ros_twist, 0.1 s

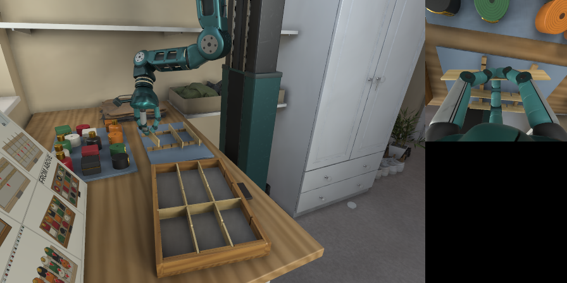R 247 -77 834, 0 -1 -100, -37 -93 1, 1, tips 0 -7 152, 6 3 151, -10 6 153. Base. Camera 382 768 1179, -39 -82 -42, -91 42 3

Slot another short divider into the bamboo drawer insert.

twist: {linear: {x: 0.027, y: 0.158, z: 0.011}, angular: {x: 0.04, y: 0.01, z: 0.67}}
gripper: {position: 0.000}
thumb: {thumb_x: 0.000, thumb_y: 0.013, thumb_z: -0.009}
index: {index_x: -0.014, index_y: -0.010, index_z: -0.010}
middle: {middle_x: 0.013, middle_y: -0.009, middle_z: -0.018}
cmd_vel: {linear: {x: 0.000, y: 0.000}, angular: {z: 0.00}}
